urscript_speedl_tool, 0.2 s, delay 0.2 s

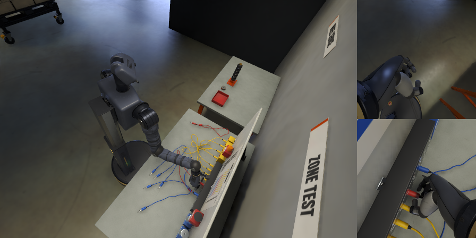R 306 1259 306, 59 80 14, -46 47 -75, 14, tips 18 26 107, 17 68 108, 7 44 73, -10 39 63, -21 39 58. L -274 1172 1215, 61 79 -2, 53 -43 -73, 14, tips 17 -27 107, 17 -67 108, 6 -44 74, -10 -40 66, -21 -39 59. Base. Camera 1311, 9 82 57, 99 -11 0

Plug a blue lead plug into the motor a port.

speedl(in_tool([0.006, 0.001, -0.016, 0.00, 0.00, 0.00]), a=5) # right
rq_move(218) # right
set_thumb([0.000, 0.000, 0.000]) # right
set_index([0.000, 0.000, 0.000]) # right
set_middle([0.000, 0.000, 0.000]) # right
set_ring([-0.001, 0.005, 0.001]) # right
set_little([0.000, 0.000, 0.000]) # right
speedl(in_tool([0.000, 0.000, 0.000, 0.00, 0.00, 0.00]), a=5) # left
rq_move(219) # left
set_thumb([0.000, 0.000, 0.000]) # left
set_index([0.000, 0.000, 0.000]) # left
set_middle([0.000, 0.000, 0.000]) # left
set_ring([0.000, 0.000, 0.000]) # left
set_little([0.000, 0.000, 0.000]) # left
set_base([0.000, 0.000, 0.00])
